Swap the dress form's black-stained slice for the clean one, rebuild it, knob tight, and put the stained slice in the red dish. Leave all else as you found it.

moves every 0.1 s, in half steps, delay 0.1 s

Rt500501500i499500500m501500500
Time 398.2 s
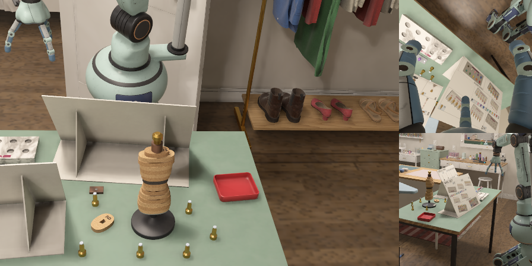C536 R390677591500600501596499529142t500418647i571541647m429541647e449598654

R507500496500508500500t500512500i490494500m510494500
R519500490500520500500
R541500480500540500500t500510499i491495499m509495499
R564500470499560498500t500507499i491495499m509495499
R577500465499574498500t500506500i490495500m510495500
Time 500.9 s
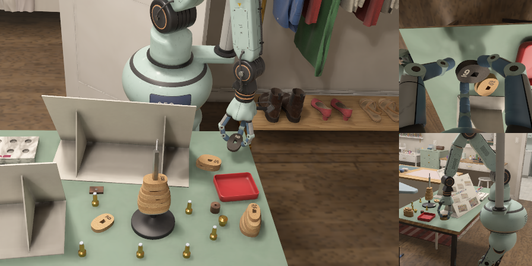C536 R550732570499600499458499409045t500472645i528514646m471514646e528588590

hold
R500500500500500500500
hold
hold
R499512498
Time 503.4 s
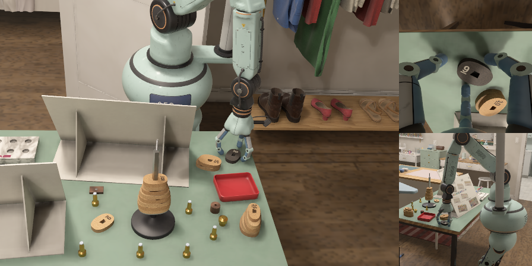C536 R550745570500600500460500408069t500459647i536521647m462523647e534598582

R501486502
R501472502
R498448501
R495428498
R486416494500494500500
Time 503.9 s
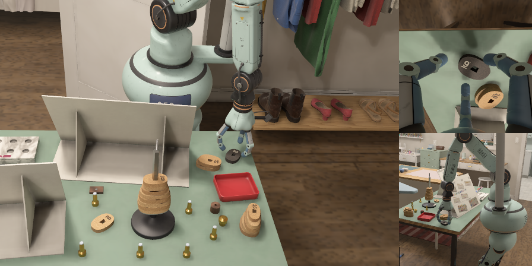C536 R550739570500600500460500408067t500459647i535521647m464521647e531592586

R474416489502486499500t500501500m501499500
R460416481504472500500
R450416475504460500500
R442414472504456500500
R439414471504458503500
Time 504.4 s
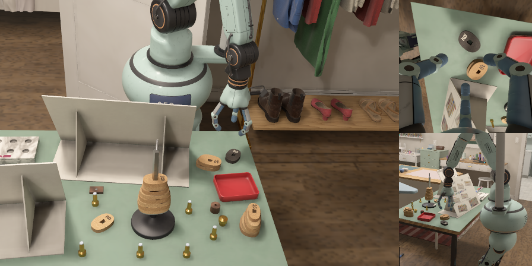C536 R542716566501600502479502402066t500459647i535521647m465520647e514577599

R441416471504458503500
R441418471504458503500
R439416471504458503500
R438416470505458504500
R437420463505454504500
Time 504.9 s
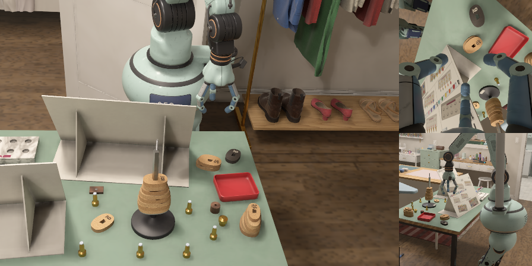C536 R526693558500600505518505402065t500460647i535521647m465520647e500569612

R434426458505452504500
R430438449505452504500
R426448442505454504500
R423462433504456507500
R424474427501458506500
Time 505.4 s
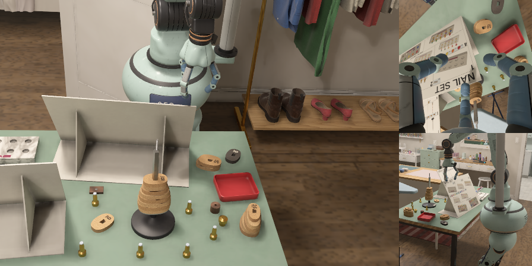C536 R508674546496600508558509419065t500460647i535521647m465520647e495568616

R426488422503458505500
R427498419503458505500
R426510417501458506500
R427522419499458507500
R432536421499456507500
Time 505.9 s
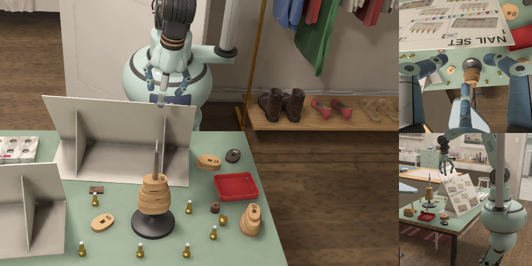C536 R488671526490599508584513448065t500460647i535521647m465520647e493573601

R437546425499454507500
R442560427499454507500
R447570431499454507500
R451578435499454507500
R455580438498456505500
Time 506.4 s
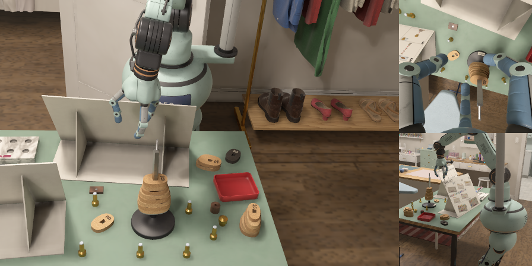C536 R472684506483598503598517487065t500460647i535521647m465520647e488584583

R456582440497458506500
R454586441497458506500
R457584441497458506500
R457584441496456505500
R463584447496456505500
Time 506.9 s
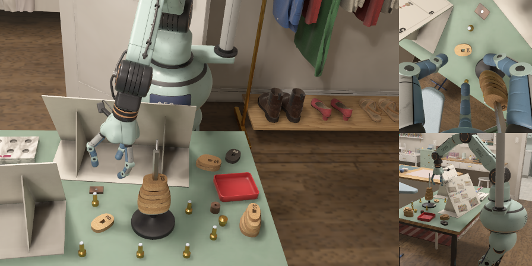C536 R460705490479598495594521526065t500460647i535521647m465520647e483599567

R467586456496456505500
R477586469496462505500
R486584483496470505500
R495564491497478504500
R498542496496486502500
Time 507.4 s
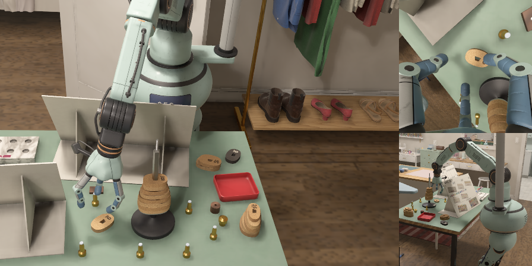C536 R453727480480597486579524557065t500460647i535521647m465520647e478614558

R500520500496492502500
R500508500
R502502499500500500500
hold
hold
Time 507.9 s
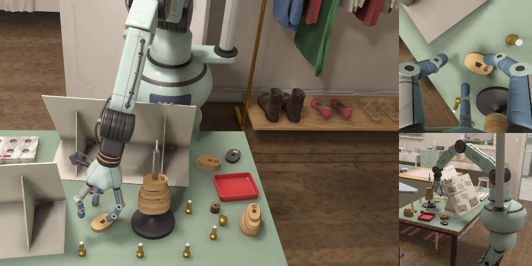C536 R453733479480597483574526562065t500460647i535521647m465520647e478617556

R499510503t500501500m502499500
R500518504t500505499i495497499m506497498
R500528504t500502500i497498500m502499500
R499536503t500504499i496497499m505498499
R498538501t500499500i500500501m499501500
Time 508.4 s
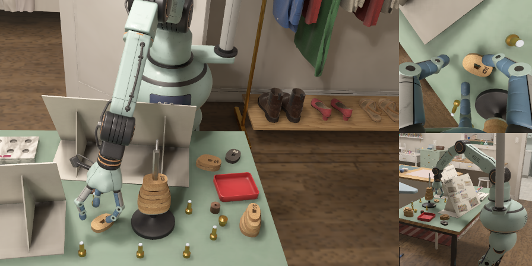C536 R453737480480597484574526562058t500463647i533519646m468518646e477619556

R500534500i501500500
R500526500
R500520500
hold
hold
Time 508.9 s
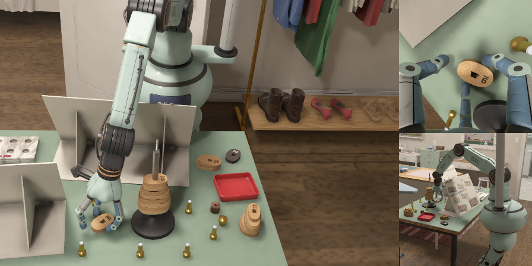C536 R453745480480597484574526562060t500462646i533519646m468519646e477624553

R500502500t500505500i496498500m504498500
hold
Rt500505500
Rt500504500i496498500m503498500
Rt500501500i498499500m502499500
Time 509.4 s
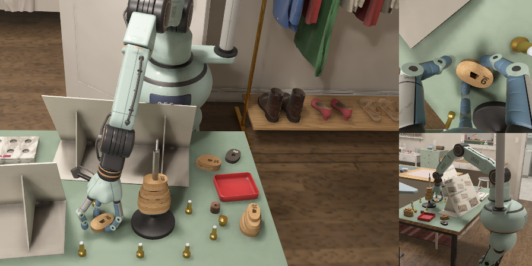C536 R453745480480597484574526562052t500467646i530517646m470517646e477624553

Rt500504499i494497499m506496499
Ri494497498m506497498
Rt500505499i492497498m508496498
hold
hold
